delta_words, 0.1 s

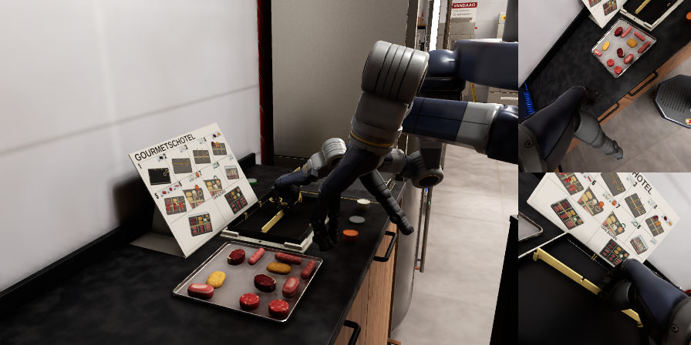R 59 505 1182, -18 98 7, -89 -19 40, 0, tips 15 40 123, 23 53 125, 6 53 125, -10 41 59, -20 38 54. L 151 286 571, 32 93 -20, 79 -37 -48, 96, tips 15 12 123, 21 -106 124, 4 -106 125, -13 -107 122, -28 -104 102. Base. Camera 549, -1 31 95, 100 3 0

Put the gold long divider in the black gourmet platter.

R down 7 away 1 tipaway 0t502516494i499493497m500493496r501500500l501500500 L right 0 B500500500
